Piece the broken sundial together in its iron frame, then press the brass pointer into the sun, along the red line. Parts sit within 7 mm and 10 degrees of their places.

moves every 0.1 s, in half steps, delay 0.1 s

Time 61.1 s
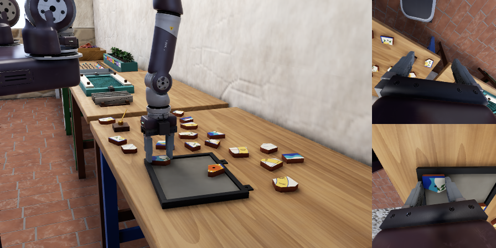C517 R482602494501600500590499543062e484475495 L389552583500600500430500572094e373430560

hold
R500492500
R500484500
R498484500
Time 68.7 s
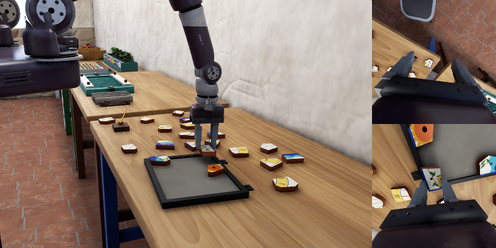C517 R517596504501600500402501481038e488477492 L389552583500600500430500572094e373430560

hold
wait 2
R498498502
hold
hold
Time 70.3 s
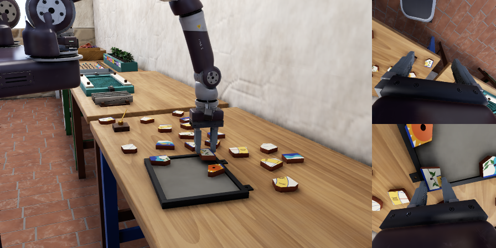C517 R517600504501600500402501481038e489480492 L389552583500600500430500572094e373430560

R500508502
R501502504
hold
hold
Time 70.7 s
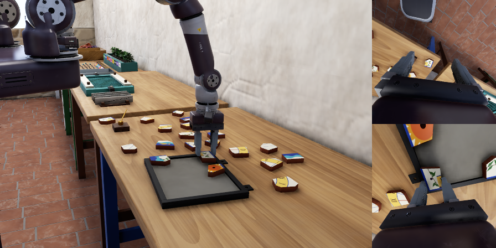C517 R517601505501600500402501481038e489481493 L389552583500600500430500572094e373430560

R498498500500500500510
R498498500500500500508
hold
hold
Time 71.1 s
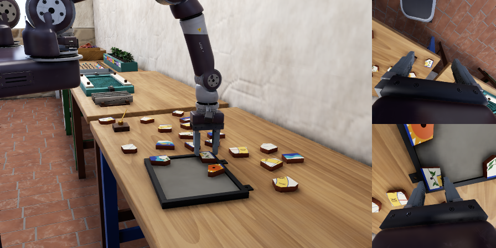C517 R517601505501600500402501481046e489482493 L389552583500600500430500572094e373430560

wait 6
R498492500
R498484500
R498480500
R498482500
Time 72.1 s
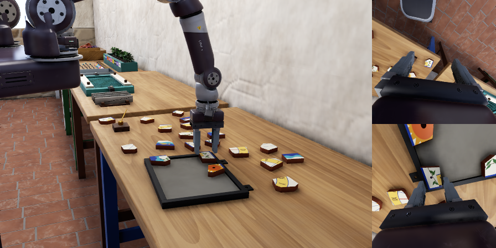C517 R517599505501600500402501481046e489479493 L389552583500600500430500572094e373430560

R498488498
hold
hold
hold
B502500497
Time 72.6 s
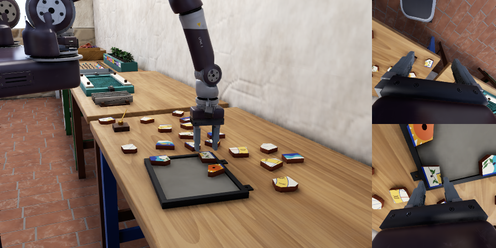C517 R517598505501600500402501481046e488478492 L389552583500600500430500572094e373430560

B507500486
B515500471
B523500457
R504502503 B529499445
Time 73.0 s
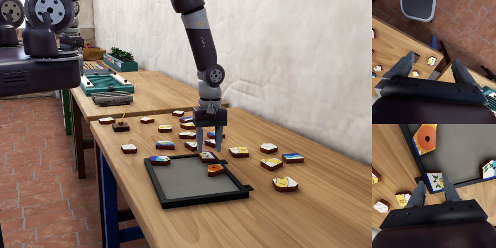C517 R523597496501600500400501490046e492478488 L402551586500600500437500578094e383430564

B534498435
B538498429
B540498425
B538498426
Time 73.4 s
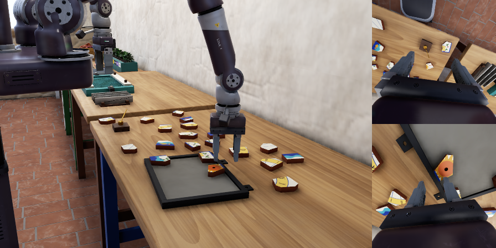C517 R535598476501600500401501511046e502478475 L435552589500600500455500589094e410430571

B537498429
B533498436
B528499447
B521499459
